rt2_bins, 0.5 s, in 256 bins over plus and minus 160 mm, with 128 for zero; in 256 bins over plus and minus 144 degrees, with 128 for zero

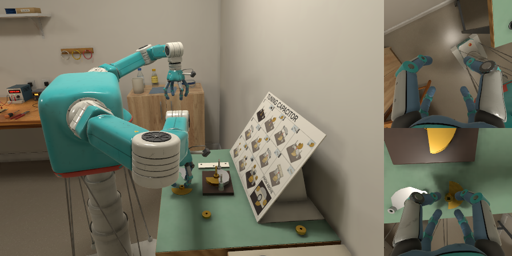R 287 -300 883, -1 -1 -100, -91 -41 1, 40, tips 0 -26 122, 27 0 123, 0 27 123, -26 0 123. L 400 161 1049, 0 0 -100, 17 -98 0, 80, tips 0 46 123, 47 0 124, 0 -47 124, -47 0 124. Base. Camera 123 -1006 1376, 26 88 -39, 95 -30 -3

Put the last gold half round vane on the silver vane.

0 129 126 114 128 128 126 218 128 137 128 119 128 129 128 118 128 138 128 128 128 128 128 128 128 128 93 128 128 128 128 128 128 128 128 128 128 128 128 128 128 128
